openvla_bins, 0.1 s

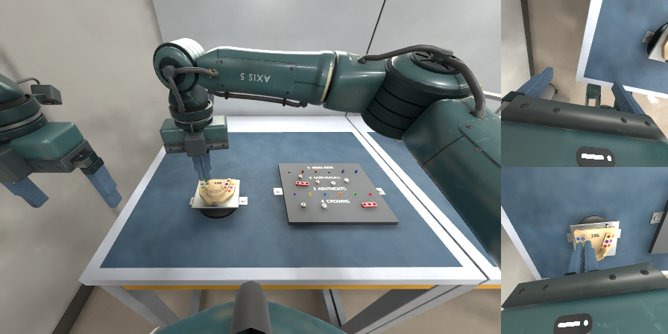R -97 14 407, 0 77 64, 99 -9 11, 4. L -276 49 298, 0 77 64, 100 0 0, 110. Base. Head 0 40. Camera 353, 0 -77 -64

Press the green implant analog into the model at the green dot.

128 130 130 128 129 127 0 128 128 128 128 128 128 255 128 128 128 128 128
